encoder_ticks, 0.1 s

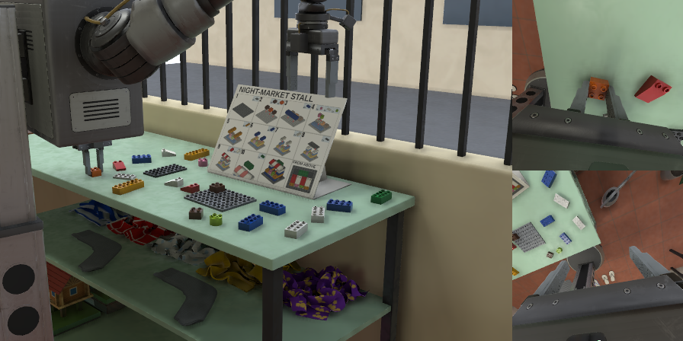R joints 133 40 -116 117 -78 30 162, 459 -292 363, 0 0 -100, 0 -100 0, 110. L joints 85 84 -123 110 -54 -12 26, 301 550 19, 0 0 -100, 100 8 0, 31. Torso joints 760. Base. Camera -402 -1291 560, 56 78 -27, 81 -59 0
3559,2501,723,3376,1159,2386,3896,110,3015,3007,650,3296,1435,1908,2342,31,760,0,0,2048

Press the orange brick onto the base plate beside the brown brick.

3559,2502,723,3377,1158,2385,3896,110,3030,3015,663,3313,1406,1908,2354,0,760,0,0,2048
